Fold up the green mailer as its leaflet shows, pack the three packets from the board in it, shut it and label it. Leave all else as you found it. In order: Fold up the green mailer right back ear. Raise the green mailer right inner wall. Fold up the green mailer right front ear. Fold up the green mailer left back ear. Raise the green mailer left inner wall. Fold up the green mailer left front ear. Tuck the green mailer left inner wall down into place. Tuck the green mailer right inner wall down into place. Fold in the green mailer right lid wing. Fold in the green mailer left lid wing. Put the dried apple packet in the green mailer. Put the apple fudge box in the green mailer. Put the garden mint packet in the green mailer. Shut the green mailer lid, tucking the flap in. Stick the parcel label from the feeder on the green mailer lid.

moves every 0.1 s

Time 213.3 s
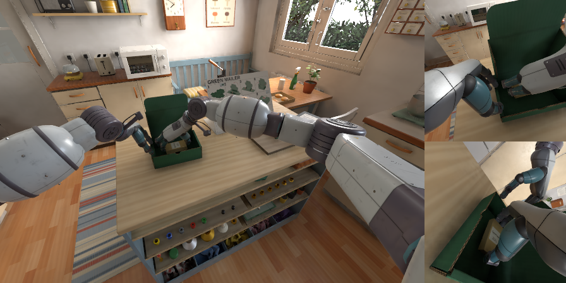C538 R456627405486591538406500466094t522501654i530615655m506617655e586572344 L432616390536593512543496410047t522475653i531407654m506407654e362577261 E481538

R498516506
hold
hold
hold
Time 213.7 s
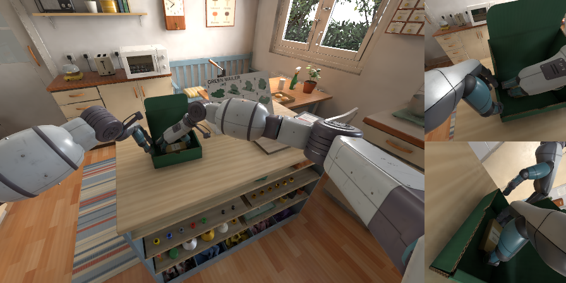C538 R456630406486591539406500466094t522501654i530615655m506617655e585574344 L432616389536593512543496410047t522475653i531407654m506407654e362577261 E481538

hold
R499504504
R498505506t501510501i499493501m500496500
R498505505t500503500i500498500m500499500
Rt500499500i500501500m500501500
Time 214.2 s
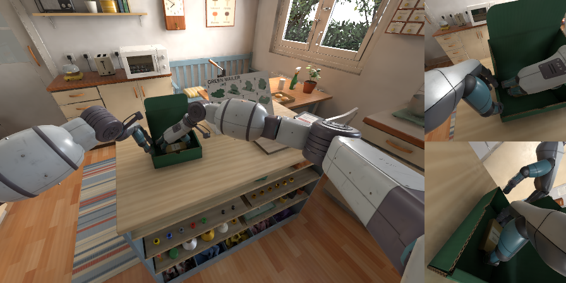C538 R456631407486591539406500466095t522501654i530616655m506617655e584574344 L432616389536593512543496410047t522475653i531407654m506407654e362577261 E481538

hold
Ri500501500m500501500
Rt500500501i500501500m500501500
Rt500498500i500503500m500503500
Rt500494500i500506500m500506500
Rt500494500m500505500
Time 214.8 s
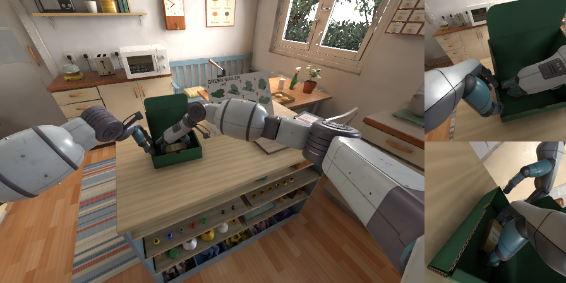C538 R455631407486591539406500466104t522496654i530621655m506621655e584574344 L432616389536593512543496410047t522475653i531407654m506407654e362577261 E481538

hold
hold
hold
R500499501
